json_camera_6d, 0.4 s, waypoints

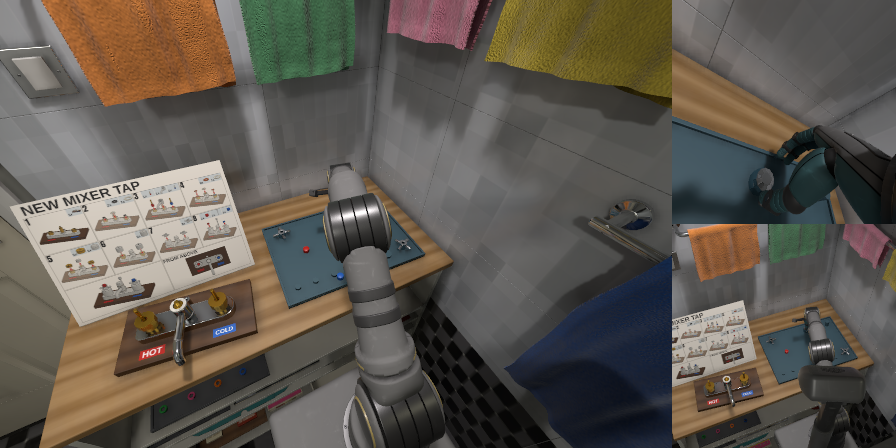R 9 -56 879, 0 72 69, 8 -69 72, 43, tips 12 11 104, 20 67 105, 5 68 106. Base. Camera 623, 0 -72 -69
{"arm": {"position": [0.009, -0.056, 0.879], "rotation": [-0.997, -0.057, 0.053, 0.077, -0.687, 0.722], "gripper": 0.043, "thumb": [0.012, 0.011, 0.104], "index": [0.020, 0.067, 0.105], "middle": [0.005, 0.068, 0.106]}, "base": [0.000, 0.000, 0.000]}

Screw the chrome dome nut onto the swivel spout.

{"arm": {"position": [0.009, -0.031, 0.903], "rotation": [-0.997, -0.057, 0.053, 0.077, -0.692, 0.717], "gripper": 0.043, "thumb": [0.012, 0.012, 0.104], "index": [0.020, 0.067, 0.105], "middle": [0.005, 0.068, 0.106]}, "base": [0.000, 0.000, 0.000]}
